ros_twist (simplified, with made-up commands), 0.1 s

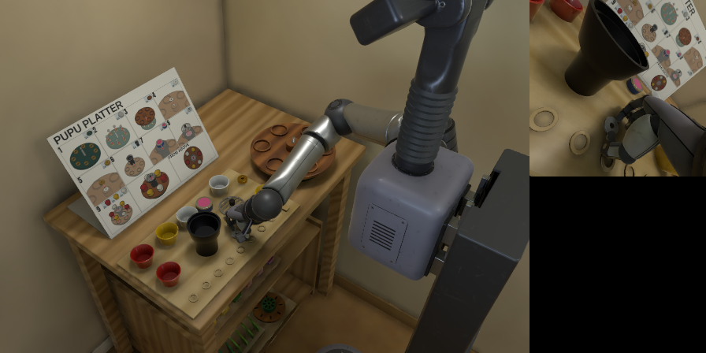R 435 12 11, 0 0 -100, 99 -17 0, 12, tips 15 22 91, 15 55 92, 5 37 55, -9 34 50. Base. Camera -109 624 975, 44 -59 -68, -80 -60 0

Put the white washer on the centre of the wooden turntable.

twist: {linear: {x: 0.002, y: -0.004, z: 0.045}, angular: {x: 0.00, y: 0.00, z: 0.00}}
gripper: {position: 0.000}
thumb: {thumb_x: 0.000, thumb_y: 0.000, thumb_z: 0.000}
index: {index_x: 0.000, index_y: 0.000, index_z: 0.000}
middle: {middle_x: 0.000, middle_y: 0.000, middle_z: 0.000}
ring: {ring_x: 0.000, ring_y: 0.000, ring_z: 0.000}
cmd_vel: {linear: {x: 0.000, y: 0.000}, angular: {z: 0.00}}
